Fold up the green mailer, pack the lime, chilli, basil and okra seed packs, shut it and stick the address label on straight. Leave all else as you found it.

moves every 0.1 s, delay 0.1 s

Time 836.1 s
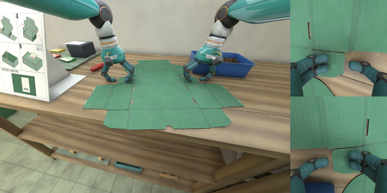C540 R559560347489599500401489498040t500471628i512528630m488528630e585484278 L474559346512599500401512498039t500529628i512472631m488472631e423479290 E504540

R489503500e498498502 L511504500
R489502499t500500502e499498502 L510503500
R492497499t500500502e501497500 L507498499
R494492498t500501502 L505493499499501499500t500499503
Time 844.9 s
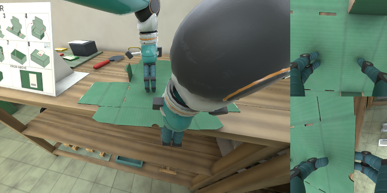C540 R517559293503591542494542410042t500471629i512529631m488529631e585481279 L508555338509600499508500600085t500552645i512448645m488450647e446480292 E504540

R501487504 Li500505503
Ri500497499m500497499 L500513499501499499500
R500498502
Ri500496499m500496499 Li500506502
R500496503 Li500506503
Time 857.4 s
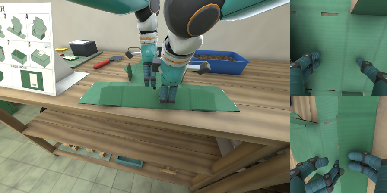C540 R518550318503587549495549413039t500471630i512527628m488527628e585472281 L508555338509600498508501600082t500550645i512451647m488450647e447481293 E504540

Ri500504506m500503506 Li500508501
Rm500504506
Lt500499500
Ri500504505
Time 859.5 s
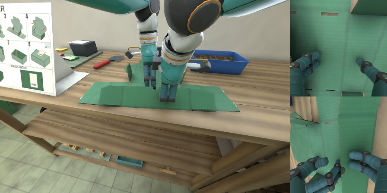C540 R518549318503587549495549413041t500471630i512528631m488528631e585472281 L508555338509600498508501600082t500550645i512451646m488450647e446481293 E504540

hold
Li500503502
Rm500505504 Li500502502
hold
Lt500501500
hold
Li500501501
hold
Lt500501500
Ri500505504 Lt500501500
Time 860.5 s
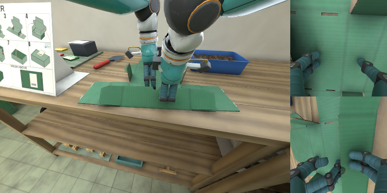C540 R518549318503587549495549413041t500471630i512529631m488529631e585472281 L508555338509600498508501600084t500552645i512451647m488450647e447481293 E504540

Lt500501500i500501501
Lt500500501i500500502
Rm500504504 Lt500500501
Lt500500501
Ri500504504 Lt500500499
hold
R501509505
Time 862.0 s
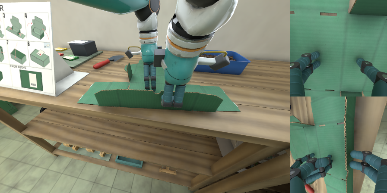C540 R518543305503590544494544410043t500471630i512532634m488529632e587468280 L508555338509600498508501600083t500550646i512449647m488450647e447480292 E504540

R531497473496503501500 Lt500503500
R533497476493506502500
R533498479490509503500i500499499 Lt500503500i500503502
R532501479487511504500
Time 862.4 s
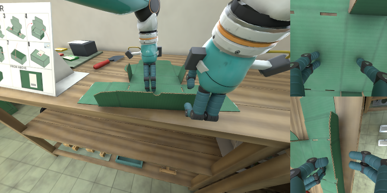C540 R529541295503592538490539408041t500471630i512529631m488528631e599465275 L508555338509600499508501600083t500550646i512449646m488450647e446480292 E504540

R526510479485512504500 Lt500504500
R518520479485513504500
R510528482485513504500
R505529485486512504500 Li500503502
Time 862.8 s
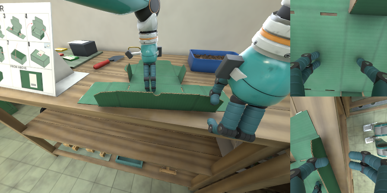C540 R541546283502599516469516406040t500471630i512528630m488528631e610465267 L508555338509600498508501600083t500550646i512449646m488450647e446480292 E504540

R502519491492508502500
Lt500504500
R500502501499500500500 Li500504502
hold
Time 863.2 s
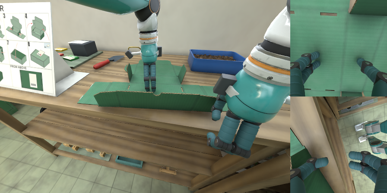C540 R542552280501600507459506409040t500471630i512528630m488528631e611470266 L508555338509600498508501600084t500551646i512449646m488450647e446480292 E504540

hold
R509497515497500500500
R517494529494500501500
R513495536495500501500
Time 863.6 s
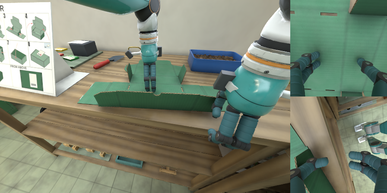C540 R544551284501600503460503409040t500471630i512528630m488528631e612469265 L508555338509600498508501600084t500552646i512450646m488450647e447480292 E504540

R503499535
R490501535
R480501533e476502519
R474501527e473502519 Li500504502
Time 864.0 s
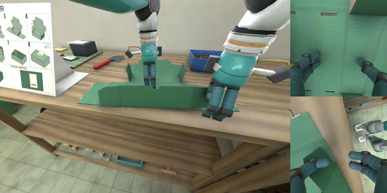C540 R544551298500600500459500409038t500473629i512528630m488528631e609468268 L508554338509600499508501600085t500552646i512450646m488450647e446480292 E504540

R472501520t500497501e475504517
R469502513t500495502e475506515 Lt500498500i500500502
R468503509499499501500e475506515 Lt500496500i500497502
R472502505498506500500t500495502 Lt500495500i500494502
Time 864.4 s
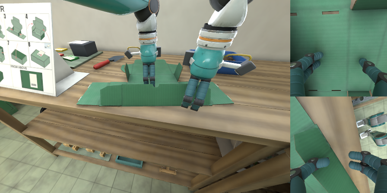C540 R535550303500600501458501409038t500473629i512528630m488528631e600469274 L507555338508600498508501600085t500556645i512457646m488450647e447481292 E504540

R477502499499514500500t500497501 Li500494502
R481501497500518500500 Lt500496501i500494503
R485501497500518500500t500499500 Lt500496501i500493503
R488501497499519500500 Li500492502
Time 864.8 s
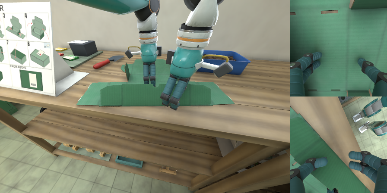C540 R524550303501600500440501420042t500469630i512528630m488528631e591471278 L507555338509600498508501600083t500552645i512455646m488450647e447480292 E504540

R490501496499519500500t500500499 Lt500497500i500491502
R492501496499519500500t500501499 Li500490502
R493501497500519501500
R494502497500519501500t500501500 Li500489501
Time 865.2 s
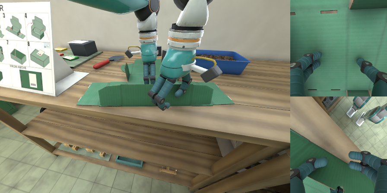C540 R520550301501600500420500441042t500469629i512528630m488528631e588472279 L507555338509600498508501600081t500550646i512454647m488450647e447480292 E504540

R496502497500517500500t500501500 Li500488501
R500501500499503500500t500501500 Li500487501
R504501503499488500500t500501500 Li500486501
R506501505500482500500 Lt500501500
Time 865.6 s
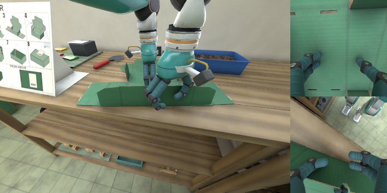C540 R518551300500600500413500452041t500470629i512528630m488528631e587473279 L507555338509600498508501600080t500549645i512454647m488450647e447480292 E504540

R507500505500480500500e504494499 Li500485500
R508500506500480500500e504493499 Li500484500
R509501506500480500500 Li500483500
R512501506500480500500 Lt500501500
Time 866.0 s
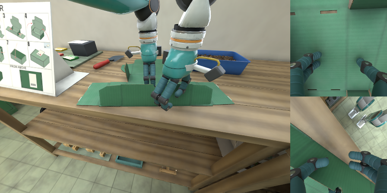C540 R521551302500600500430500429039t500472629i512528630m488528631e589472279 L507555338509600498508501600081t500550645i512453647m488450647e447480292 E504540

R514501505500480500500t500499501 Li500485499
R518501504500480500500 Lt500501500
R522501504500482500500t500498501 Li500484499
R524501503499489501500 Lt500502500
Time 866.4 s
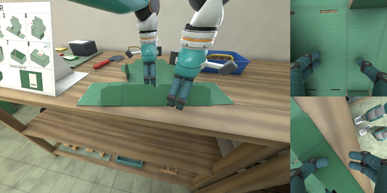C540 R528551304501600501454501411039t500472629i512528630m488528631e593470277 L508555338509600498508501600082t500550645i512450646m488450647e447480292 E504540

R524501501
R522499498500500500500
R519496495t500498500 L501510496t500497500i500497501m500504500
R514494491 L498492496502497500500t500490494i500510492m500512492
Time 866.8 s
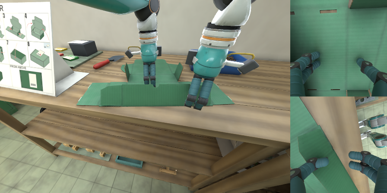C540 R538550303500600501460501408040t500471630i512528630m488528631e601469273 L508555338509600498508501600083t500550645i512450646m488450647e447480292 E504540

R510490489t500494501i500504500m500504500 L495470497503495500500t500488492i500512492e481479505
R505474492t500489507i500512511m500512511 L493450500504494500500t500491492i500513491m500513486e479467505
R501461499t500478515i500516515m500515515 L489450496502495501500t500492490i500513489m500512489e479469502
R491467513499501500500t500480514i500518514m500518514 L479468484500495501500t500489495i500503500m500502501e468479500
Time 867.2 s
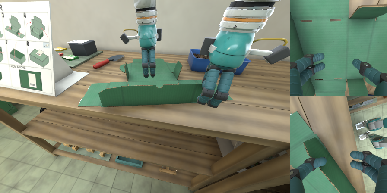C540 R541543300500600501460501409049t500466631i512532633m488532633e607464269 L506543337509600502503498600059t500539639i512462639m488463638e441472293 E504540

R481481527499502501500t500488509e478491514 L469485473500495501500t500488498i500508499m500505502
R473494536500503501500t500498503e470499519 L462497466500495501500t500502501i500502496m500502498
R469500540502505502500 L461501464501494501500t500499496i500501494m500501494
R469506539501506502500 L462505463500494501500t500505495i500499495m500499495
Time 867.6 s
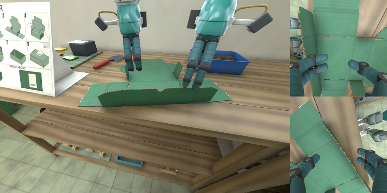C540 R533533312499600501456501410085t500448646i512550647m488550647e599459274 L492533326507600505494496600042t500530634i512471634m488471634e423465292 E504540

R470507540502505502500 L464503464500495501500t500499496i500501498m500501498
R472517536502505503500 L465504462500495502500t500499499
R476529531502505503500 L467504460500495502500t500500501i500501500m500501500
R480538525503505502500 L474506456500495502500t500498500i500501500m500501500
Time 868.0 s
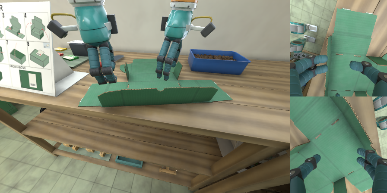C540 R522536327496600503450501414084t500449646i512550647m488550647e583465281 L478534312505600507487494599043t500531629i512471630m488471630e405463285 E504540

R484539519503505502500 L482509453500495501500
R491527510 L491518456500495501500i500501500
L499527463500495502500e501515500
R500503500501501500500 L507538474500495502500e513524507
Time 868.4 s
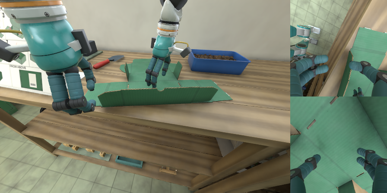C540 R515550335494600506445502417083t500449646i512550647m488550647e573474283 L469540291502600509478492597040t500529629i512472630m488472630e395464280 E504540

L512542485500495501500
L508529494
L503509499
hold
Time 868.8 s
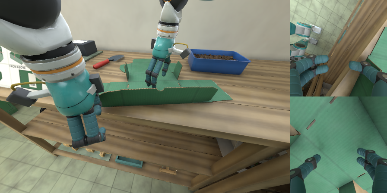C540 R515550335494600507444502417083t500449646i512550647m488550647e573474283 L473553285500600509473491596040t500529629i512472630m488472630e400474282 E504540

L500501499500500500500
hold
R500501500
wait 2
R500500499
hold
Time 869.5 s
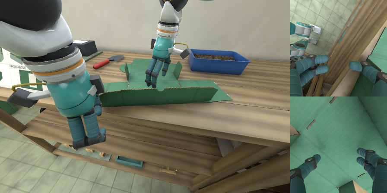C540 R515550335494600507444502417083t500449646i512550647m488550647e573474283 L473553285500600509473491596040t500529629i512472630m488472630e400475282 E504540

hold
hold
R500510513500492500500 L501505503508498500500
R499520524500486500500 L503510506515496500500
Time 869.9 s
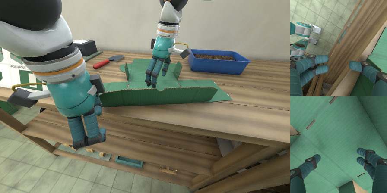C540 R515550336494600507445503416083t500449646i512550647m488550647e573474283 L473553285500599511473490596040t500529629i512472630m488472630e400475282 E504540

R499522517500490500500 L505512506517496500500
R500516506 L505511507518496500500
R501513501 L505511507518496500500
L505512507517496500500
